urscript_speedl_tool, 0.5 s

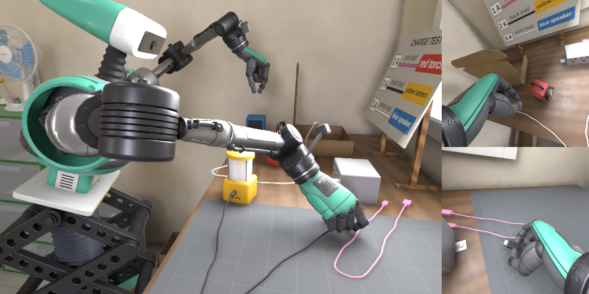R 258 346 557, 33 91 24, 55 2 -83, 4, tips 18 33 106, 18 60 108, 6 45 63, -10 43 56, -22 42 51. L 117 105 988, -2 99 -11, -94 -6 -34, 0, tips 15 -37 124, 16 -57 126, 6 -43 74, -10 -40 66, -22 -39 60. Base. Camera 351, 0 29 96, 100 1 0

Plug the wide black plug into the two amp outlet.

speedl(in_tool([0.015, -0.001, -0.032, 0.00, 0.00, 0.00]), a=5) # right
rq_move(255) # right
set_thumb([-0.001, -0.005, 0.002]) # right
set_index([-0.001, 0.004, 0.002]) # right
set_middle([0.000, 0.000, 0.000]) # right
set_ring([0.000, 0.000, 0.000]) # right
set_little([0.000, 0.000, 0.000]) # right
speedl(in_tool([0.000, 0.000, 0.000, 0.00, 0.00, 0.00]), a=5) # left
rq_move(255) # left
set_thumb([0.000, 0.000, 0.000]) # left
set_index([0.000, 0.000, 0.000]) # left
set_middle([0.000, 0.000, 0.000]) # left
set_ring([0.000, 0.000, 0.000]) # left
set_little([0.000, 0.000, 0.000]) # left
set_base([0.000, 0.000, 0.000])
